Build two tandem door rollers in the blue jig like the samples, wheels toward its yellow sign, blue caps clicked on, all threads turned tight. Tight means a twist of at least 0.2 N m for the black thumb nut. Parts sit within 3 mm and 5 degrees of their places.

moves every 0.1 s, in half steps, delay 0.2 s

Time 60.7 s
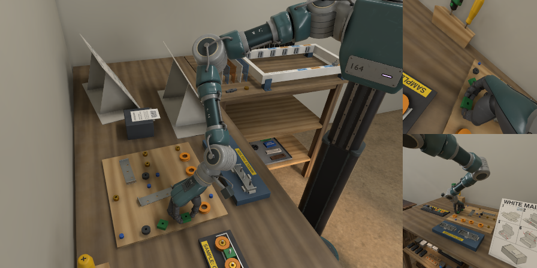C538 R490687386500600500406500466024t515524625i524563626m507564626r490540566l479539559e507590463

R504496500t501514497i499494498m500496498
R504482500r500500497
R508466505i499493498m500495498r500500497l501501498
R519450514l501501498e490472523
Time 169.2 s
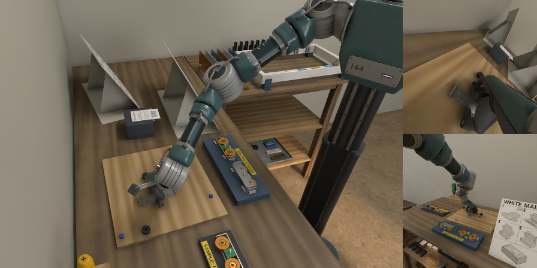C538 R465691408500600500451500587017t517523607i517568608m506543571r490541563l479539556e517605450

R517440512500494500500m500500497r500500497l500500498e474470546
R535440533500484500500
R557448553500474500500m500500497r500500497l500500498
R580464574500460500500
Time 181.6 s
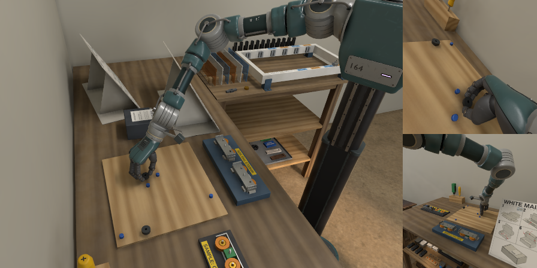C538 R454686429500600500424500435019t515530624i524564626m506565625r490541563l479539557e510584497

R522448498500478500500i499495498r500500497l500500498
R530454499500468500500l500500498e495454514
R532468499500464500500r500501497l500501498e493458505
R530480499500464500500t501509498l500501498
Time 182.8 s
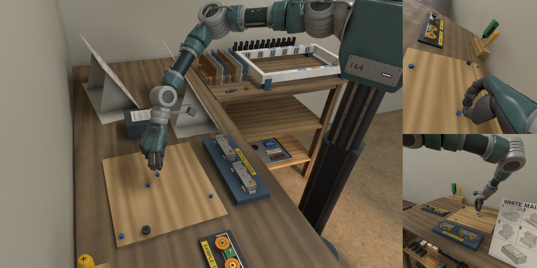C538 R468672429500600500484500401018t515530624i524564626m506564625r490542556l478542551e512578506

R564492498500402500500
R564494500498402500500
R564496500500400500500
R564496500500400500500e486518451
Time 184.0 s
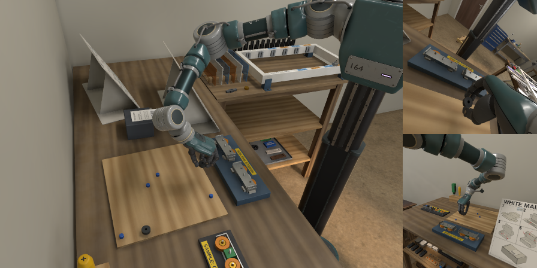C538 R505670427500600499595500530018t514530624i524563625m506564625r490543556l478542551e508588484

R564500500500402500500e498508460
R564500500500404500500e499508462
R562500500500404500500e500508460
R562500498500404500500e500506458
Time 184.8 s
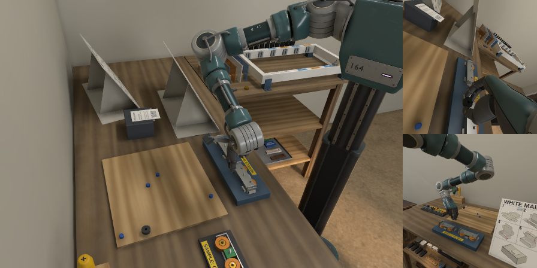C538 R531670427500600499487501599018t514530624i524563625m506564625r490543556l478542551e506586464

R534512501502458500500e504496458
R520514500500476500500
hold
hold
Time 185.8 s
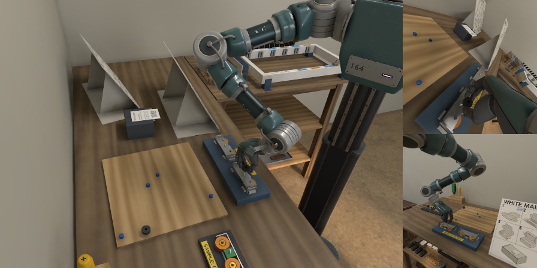C538 R540673426500600500448500585018t514530624i524563625m506564625r490543556l478542551e506585455

hold
R502500496
R501502492
R503506494
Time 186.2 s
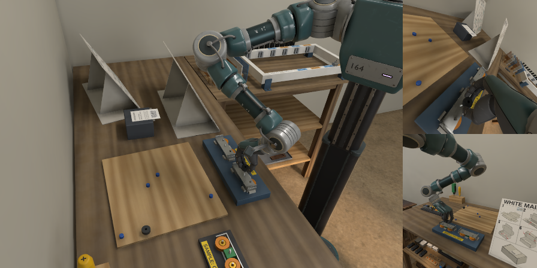C538 R539673426500600500448500585018t514530624i524563625m506564625r490543556l478542551e506585455

R502508498
R502510500
R502508500
R504510500
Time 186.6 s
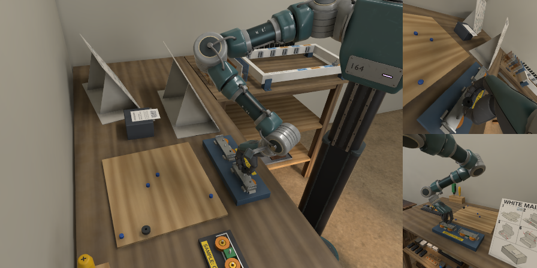C538 R539675425500600500448500585018t514530624i524563625m506564625r490543556l478542551e507586454

R504512500
R502510500
hold
hold
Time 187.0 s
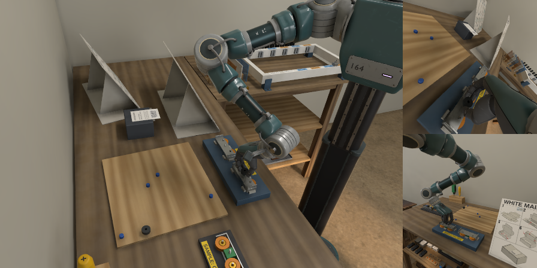C538 R539677426500600500448500585018t514530624i524563625m506564625r490543556l478542551e507587453

hold
R504500498500506500500t502512497i499493498
R506500501500514500500i499492498
R504500500500526500500
R504498500500542502500t502511497
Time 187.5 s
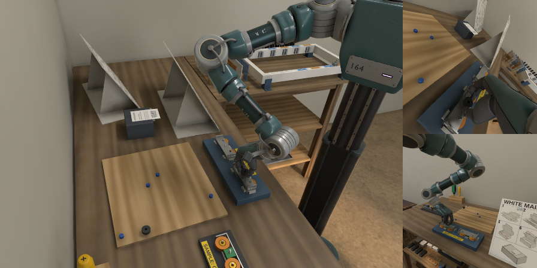C538 R539677426500600500450500587018t514531624i524563625m506564625r490543556l478542551e507587454

R504498500500574502500t503510498i498493498
R502500500500604500500t503508498m501496499
R502500500500620500500i498494498
R502500500500622500500t502507498m500497499e494496566
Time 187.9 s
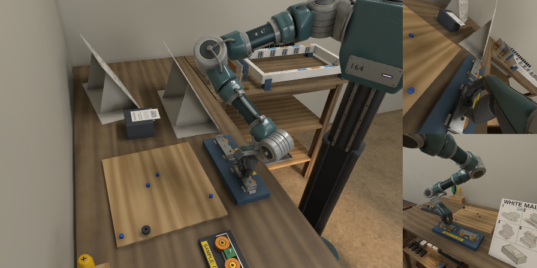C538 R539677426499600500498500600018t515531624i524564625m506564625r490543556l478542551e507589459

R504500500500622500500t501506498i499495498
R504502500500622500500m500498499r500500501l500500501
R504502502500622500500t501508498i499494498m500497499
R504502502500620502500t501512497i499492498m500496499e506480593
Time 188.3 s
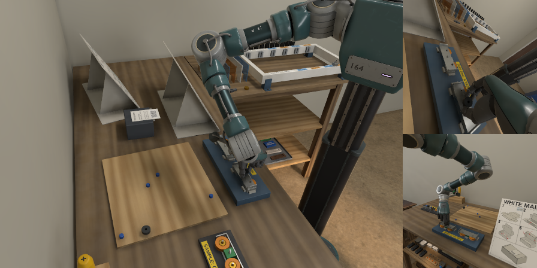C538 R539677426500600500568500574019t515530624i524564625m506564625r490543556l478542551e507588473

R504502502500620502500t502518495i498490497m500494498
R504502502498622500500m500494498r500500499
R504502502498622500500i498491497l501500499
R504502502500618502500t503516495i499492497m500495498
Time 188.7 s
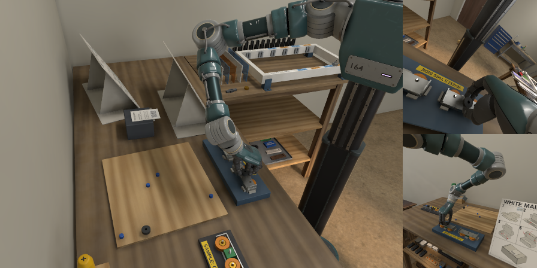C538 R539677426500600501600500496018t514530624i524562625m506563625r490543557l478542552e509584493

R504502502500602502500t503514496i499493498m500496499
R504502502500580502500t503513496
R506502501500546500500t503512497
R506502501500518500500t503511497
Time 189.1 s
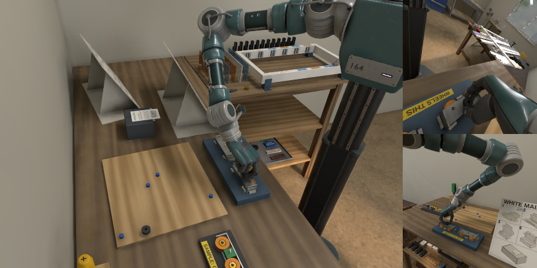C538 R539677427500600500568500427018t514531624i524563625m506564625r490543556l478542551e513578506

Ri498493498
Rt503510497
Rt502508498i499495499m500497499
R504500500500502500500t500503500i500498500m500499500
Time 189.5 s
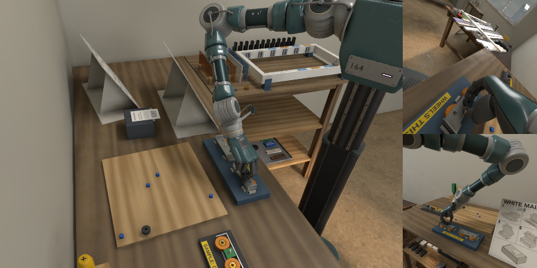C538 R539677427500600500557500418018t515530624i523563625m506563625r490543556l478542551e513578507

R504500500500506500500t499500500i501500500m500501500
R504498500500508502500t500499500i500501500m500502500
R504498500500502502500t500498500i500502500m500502500e496490498
R504498500500476502500t500498500i500503500m500503500e493498487
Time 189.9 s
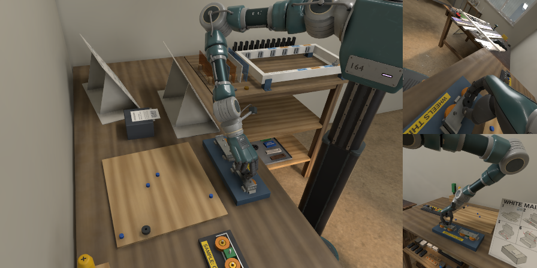C538 R539677427500600500554500416021t514529624i524564625m506565625r490543556l478542551e513577508

R502498498500448500500t500497500i500503500m500503500
R504498498500430500500i500503500m500503500
R504496496500414500500i500501500m500501500
R504498498500398500500t501499500r500498503l500499501
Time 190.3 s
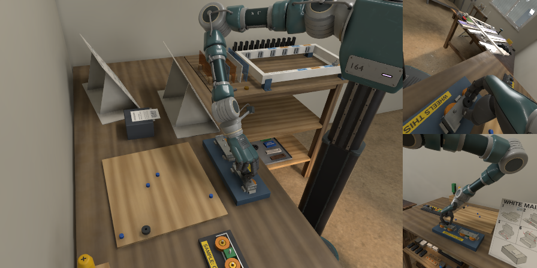C538 R538677427500600500571500430026t514527624i524567625m506568625r490543556l478542551e511579504

R504498498500390498500i499500500r500498506l501498505e481530422
R504498498500388498500r500499505l500498504
R502500498500388500500r500500503l500499503
R504500500500388502500r500500502l501498503e488518411
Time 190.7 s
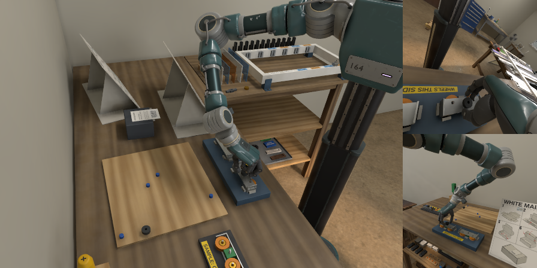C538 R539677426500600500600500503028t515525624i524568625m506569625r490541561l479540554e508585489

R504500500500388502500r500500502
R502500500500388502500r500500502l501499503
R502500500502388502500i500501500r500500502e499506420
R502500498502388502500r500500502
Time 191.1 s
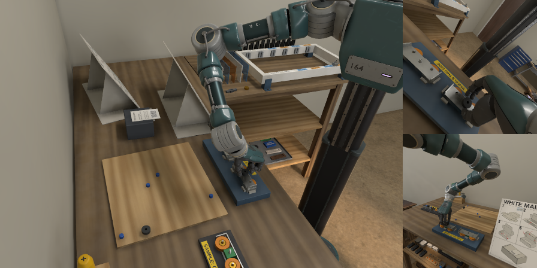C538 R539677426500600499575500566028t515525624i523568625m506569625r490541563l479538557e506588472

R504500498500388502500r500500502l500501501
R504500500500390500500
R502500500500390500500l500501501e502490452
R502500500500392500500l500500501
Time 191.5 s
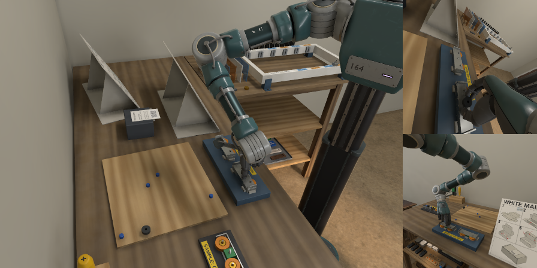C538 R539677426500600500507500600028t515525624i523569625m506569625r490541565l479539559e507589459

R504500500500404502500
R504500500500424502500
R504500500500456500500
R504498500500484500500
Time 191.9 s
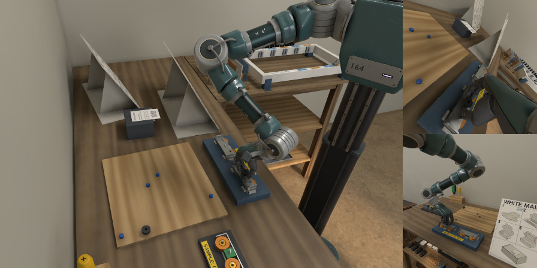C538 R539677426500600500439500579029t515525624i523569625m506569625r490541566l479539560e507586452

hold
hold
R502500500500506500500t500502500i500498500m500498500
R502500500500514500500t500505500i500495500m500495500
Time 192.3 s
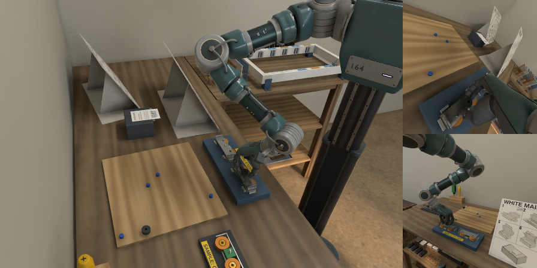C538 R540677426500600500429500571029t515525624i523569625m506569625r490541566l479539560e507586452

R502500500500526500500
R502500500500542500500t500504499i500498499m500498499
R502500500500570502500t501513496i499494498m499494497r500500498l500501498
R502502500500596502500t502518494i499492497m499492496r500500497l501500497
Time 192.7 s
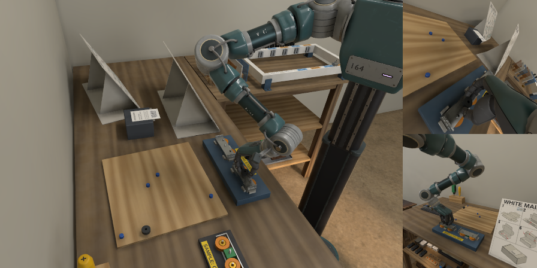C538 R539677426500600500443500582021t515529624i524565625m507566626r490541566l479539560e507587453

R502502500500610500500t503519494i499491498m499491497
R502500502500612500500t503521492i499489497m500490496r500500497l501500497
R502500502500612500500t504524491i498488496m500489496r500500497e495498556
R502502502500612500500t504526489i498487495m500488495l500500498
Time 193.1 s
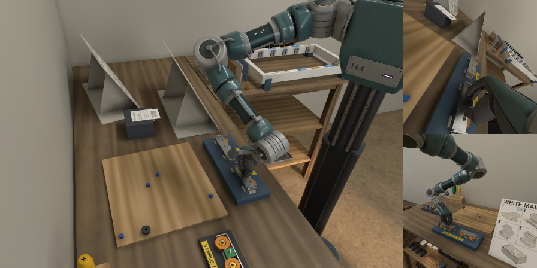C538 R539677426500600500512500599017t515532623i524564625m506564624r490541563l479539557e507589461

R504502502500612500500t504524490i498488496m500489495r500500497l500500498
R504502502500612500500t503522492i498489497m500490496l500500498
R504502502500612500500t503520492i498490497m500491496r500501497l500501498e502486585
R504502502500612502500t503519493i498491497m499492497l500501498
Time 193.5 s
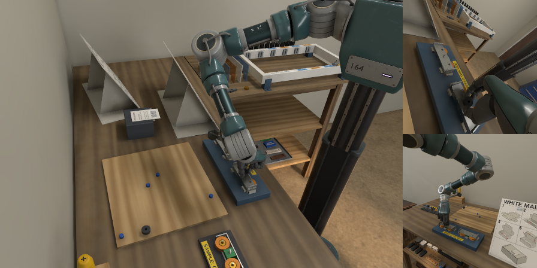C538 R539677426500600501573500568016t515532623i524564625m506564624r491540560l479539554e507589475

R504502502500612502500t502518494m499493498r499501498
R504502502498612502500t502517495i498492498r499501498l500501499
R504502502498612502500m500494498l500501499
R504502500498610502500r500501499e519466574
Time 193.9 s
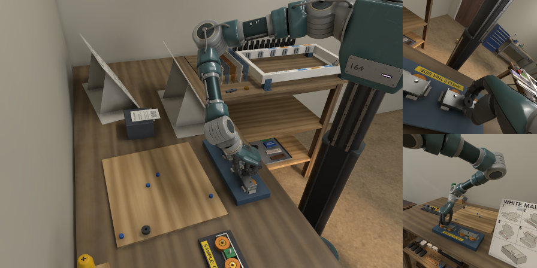C538 R538677426500600501600500495017t515532623i524564625m506564624r490541557l479540552e509584493

R504502500500594500500t502515495i499492498r500501499l500501499
R504502500498574500500i499493498
R504502498498542502500t502514496m500494498
R506502499498516502500t502513496
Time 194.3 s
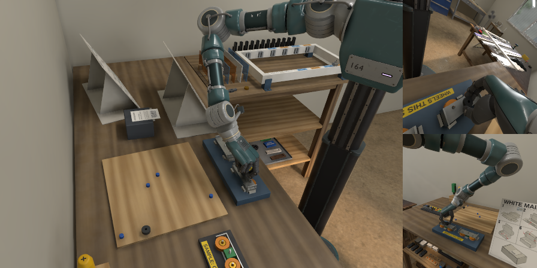C538 R538677427501600501568500427017t515532624i524564625m506564624r490543556l478542551e512579505

Rt502514495i498492497
Rt502515495
Rt501511496i499494498m500496498
R504502498500500502500t500504499i500498500m500499500
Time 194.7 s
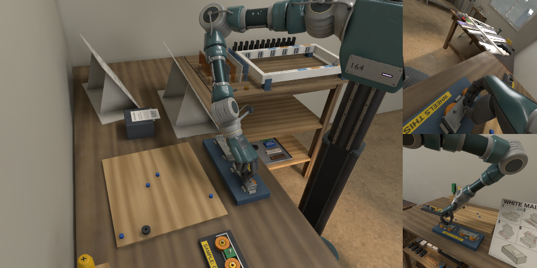C538 R538677427501600500562499421017t515531624i524564625m506564624r490543556l478542551e513578507

R506500499500504502500t500499500i500501500m500501500
R506498499500508502500t500499500i500501500m500501500
R506498499500502502500t500498500i500502500m500502500
R504498498500470502500t500498500i500503500m500503500
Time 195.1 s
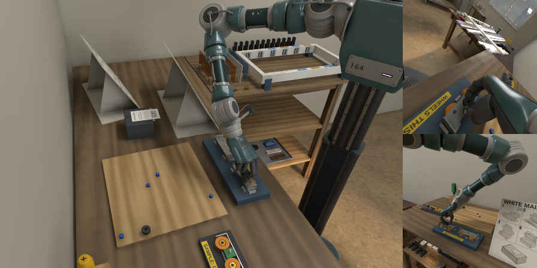C538 R538677427500600500559500419021t515529624i524565625m506565625r490543556l478542551e513578507

R504498498500436500500
R504498496500412500500t500498500i500501500r500500501
R504498498500400500500t500498500r500499502l500499501e480526436
R504498498500392500500l501497503
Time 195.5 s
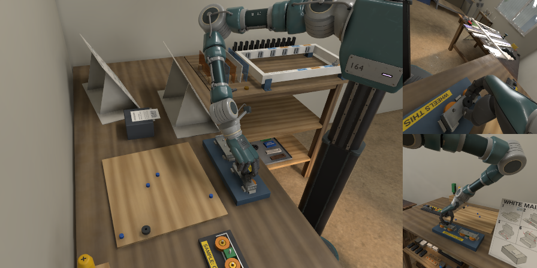C538 R539677427500600500579500438025t515528624i524568625m506568625r490543556l478542551e511581502

R504498498500388500500t500498501i500501501r500498505l500499504
R504500500500386500500m500501501r500499504l501498504
R504500500500388500500l501499505e488520409
R504500500502388500500r500500502l501499504
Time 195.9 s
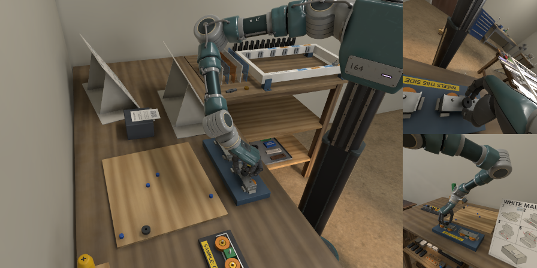C538 R539677426500600499600500509028t514526624i524568625m506568625r490541559l478540554e508586486

R502498500502388502500r500500502l500500504
R502500500500388502500r500500502l500500502e501510422
R502500500500388502500r500500502
R504500500500388502500r500500502e502498432
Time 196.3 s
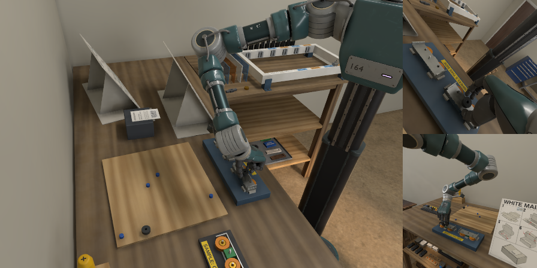C538 R539677426500600500564500577029t514525625i524569626m506569626r490541563l479539559e507589469

R504500500500388502500r500500502
R502500500500388500500r500500502
R504500500502388500500
R504498500500398500500
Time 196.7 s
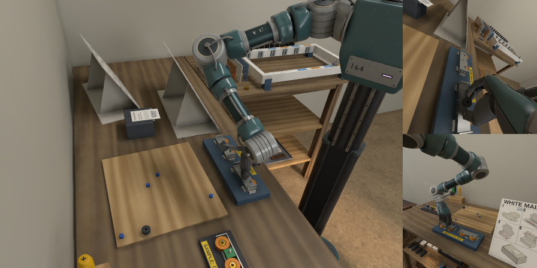C538 R539677426500600499480501598029t514525625i524569626m506569626r490541565l478539559e507589457

R504498500500414500500e501482472
R502498500500440502500
R504500500500470502500
R504500500500492500500
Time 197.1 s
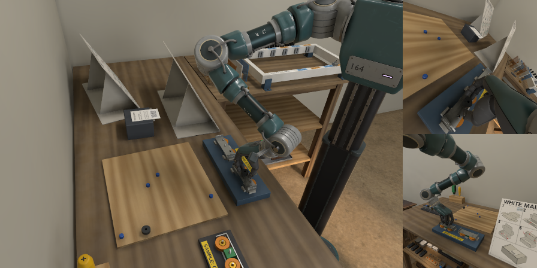C538 R540677426500600500430500571029t514525625i524569626m506569626r490541566l479539559e507586451

hold
hold
R502500502500506500500t501506500i500494500m500495500
R502502502500514500500
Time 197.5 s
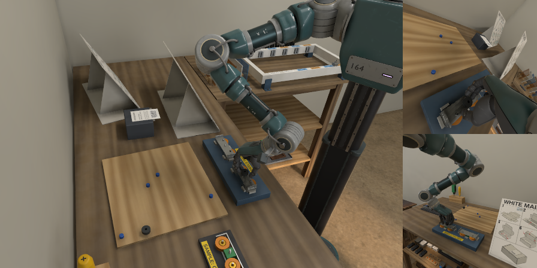C538 R540677426500600500424500565029t514525625i524569626m506569626r490541566l479539559e507586451

R502502500500528500500t501502500i500498500m500499500
R504500500500542502500t501508497i499495498m500496498r500500499
R502500500500572502500t501512497i499494498m500495498r500500497l501500497
R502500500500600500500t501513496i499493498m500493498
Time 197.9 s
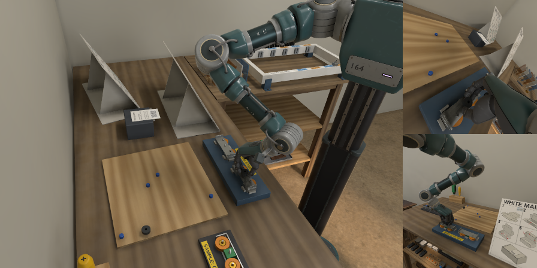C538 R539677426500600500437500578021t515530624i524565626m506566625r490541566l479539559e507587452

R502500500500616500500t502516495i498491497m500493497r500500497
R502500502500620500500t502517494i498490497m500492497r500500497l501501497e495504550
R502502502500620500500i498490497m500492497
R502502502500618500500t502517495r500500497
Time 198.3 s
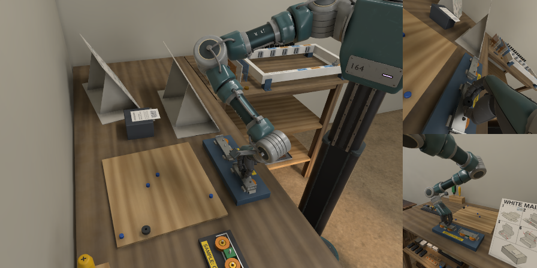C538 R539677426500600500498500600017t515532624i524564625m506564625r490540563l479539556e507589460

R504500502500618500500t502516495r500500497l500500498
R504502502500618500500e501490582
R504502502500618500500t502515496i498492498m500494498r500501497l500500498
R504502502500618502500t502514496i498493498m500495498l500501499
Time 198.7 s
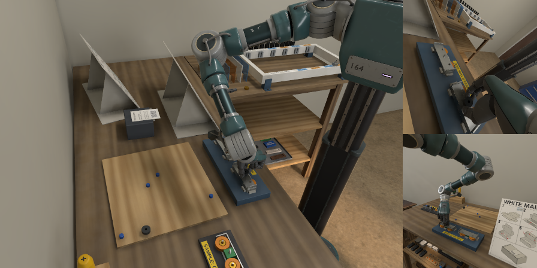C538 R539678426500600500574500567017t515531624i524563625m506563624r490540559l479540553e507588475

R504502502500618502500t502513496l500501499
R504502500500620502500t502512496i499494498r499501499e516470592
R504504500498620502500t502512497m500496499l500501499
R504504502498616502500r499501499
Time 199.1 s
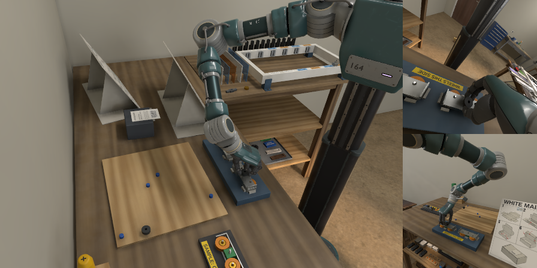C538 R539678426500600501599501490017t515531624i524563625m506564624r490541557l479540552e509584494

R504502502498600502500t502514496i499493498m500495499r500501499
R504502500500578502500t502515496m500494498
R504502500500544500500t502513496i498492498
R504502500498516500500m500494498
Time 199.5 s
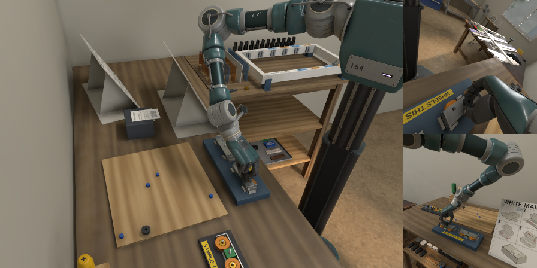C538 R538678427500600501565501424017t515531624i524564625m506564625r490542556l478541551e513578507

Rt502512497i498493498m500495498r500501500
Rt501511497
R506502499500498502500t501508498i499494499m500496499
R506502499500502502500t500503500i500498500m500499500r500499500
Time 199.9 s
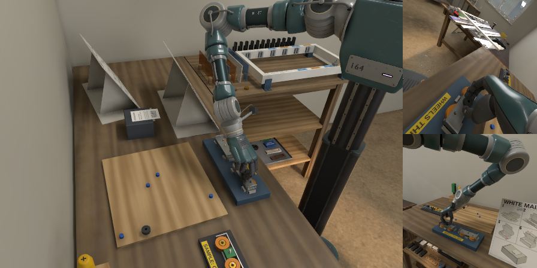C538 R538678427501600500553500415017t516531624i524564625m506564625r490543556l478541551e513577508

R504498498500504502500t500499500i500501500m500501500
R504498498500506502500i500502500m500502500
R504496498t500499500i500502500m500502500
R506498501500480502500t500498500i500502500m500502500
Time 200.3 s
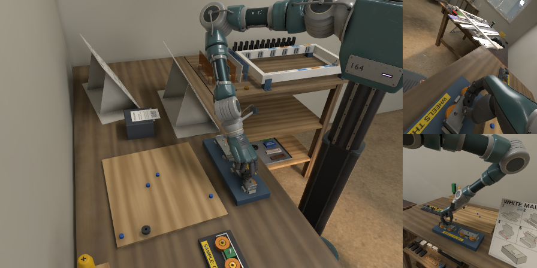C538 R538677427500600500551500414020t515530624i525565626m506565625r490542556l478541551e513577508

R504498500500456502500t500497500i500503500m500502500
R506498497500440500500e487510469
R506498497500428498500
R504498498500410498500t500499500r500499502l500499502
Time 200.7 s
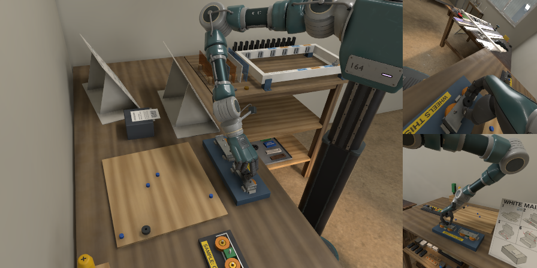C538 R538677427499600500569501428026t515527624i524569626m506568625r490542556l478541551e512578505

R504498500500396500500t500499500i499500500m500501500r500499506l500498505
R504498498498390500500r500499506l500499504e481528420
R504500498500388500500t500499500r500499503
R502500498500388500500t500499500r500500502l501499503
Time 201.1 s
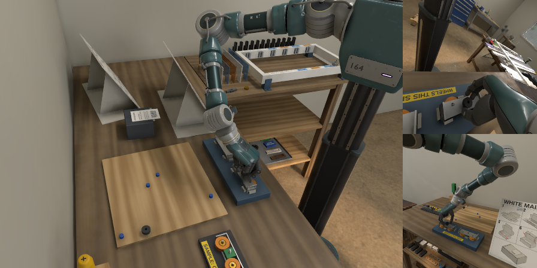C538 R539677426500600500598500479027t515526624i524569626m506568625r490541560l478540554e508584492

R502500500500388500500r500500502e490518411
R502500500500388502500r500500502l501499503
R502500500500388502500r500500502
R504500500500388502500r500500502l500500502
